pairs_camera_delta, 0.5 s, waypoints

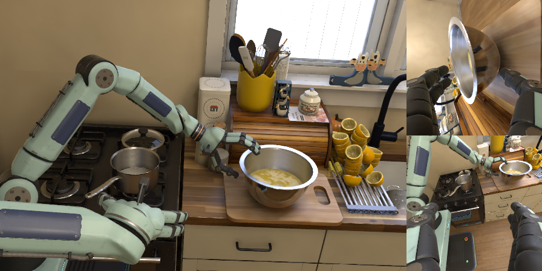R -134 166 1032, -2 3 100, 95 30 1, 152, tips 0 -92 177, 15 90 178, -15 90 178. L 144 91 1643, 84 53 12, -51 69 51, 109, tips 0 67 176, 15 -65 178, -15 -65 178. Camera 1060, 6 -86 -51

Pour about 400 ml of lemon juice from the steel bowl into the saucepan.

R: position x=+0 y=+0 z=+0 | L: position x=+27 y=+34 z=+14 rotation rx=-0.2 ry=+0.6 rz=-1.7 grip=+1 thumb thumb_x=+0 thumb_y=+0 thumb_z=+0 index index_x=+0 index_y=+0 index_z=+0 middle middle_x=+0 middle_y=+0 middle_z=+0
